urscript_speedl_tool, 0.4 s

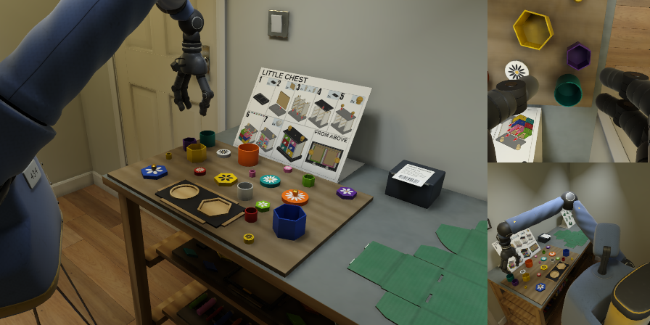R -158 376 1230, -1 100 1, -76 -1 65, 62, tips 0 -43 176, 15 41 178, -15 41 178. Base. Camera 545, 1 42 91, 100 -2 0

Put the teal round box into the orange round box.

speedl(in_tool([-0.118, 0.007, 0.122, 0.00, 0.00, 0.00]), a=5)
rq_move(150)
set_thumb([0.000, 0.000, 0.000])
set_index([0.000, 0.000, 0.000])
set_middle([0.000, 0.000, 0.000])
set_base([0.000, 0.000, 0.000])
